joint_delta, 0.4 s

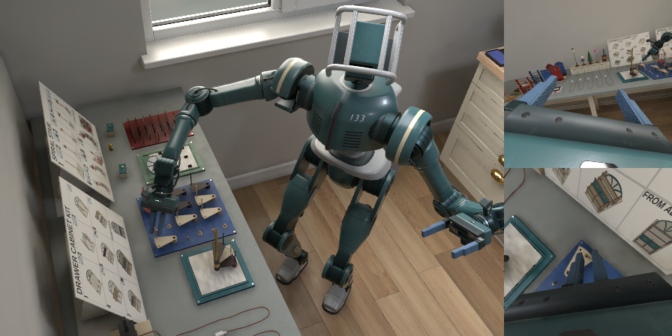R joints 66 53 -74 76 -105 48 3, 636 -328 66, 55 20 -81, 34 -94 0, 16. L joints -17 29 69 123 112 -79 115, 319 435 287, 86 -51 -7, -49 -77 -41, 110. Torso joints 371. Base. Camera 1294 454 1411, -58 -38 -73, -58 82 4

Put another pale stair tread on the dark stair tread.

R500500500500500500500484 B500500500
